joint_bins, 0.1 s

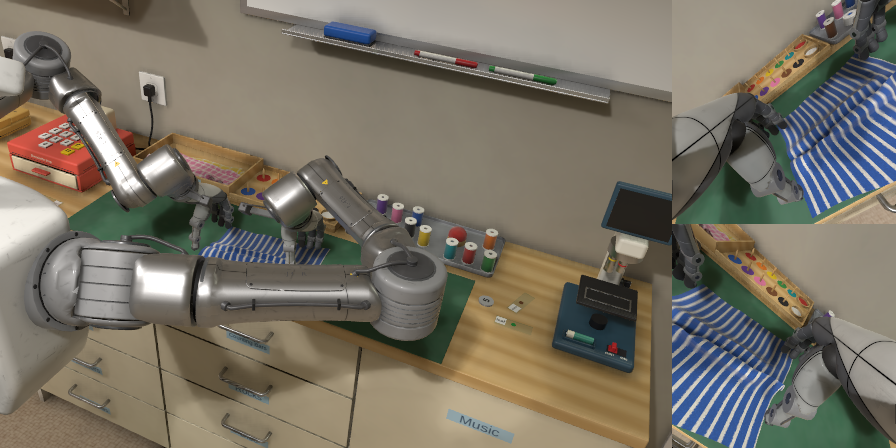R joints 53 79 -51 120 -120 65 -127, 554 -278 59, 0 0 -100, 99 10 0, 84, tips 10 1 134, 25 101 135, 6 101 135, -12 102 131. L joints 99 29 -100 124 51 -81 123, 534 -79 59, 0 0 -100, -100 4 0, 84, tips 10 -1 134, 25 -101 135, 6 -101 136, -12 -102 132. Torso joints 608. Base. Camera -388 -719 851, 77 30 -56, 40 -91 7

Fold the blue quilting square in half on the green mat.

127 128 128 128 129 126 126 191 129 131 128 128 126 128 128 125 128 128 125 128 128 127 128 128 129 127 129 187 129 125 128 128 130 128 128 131 128 128 131 127 128 128 128 128
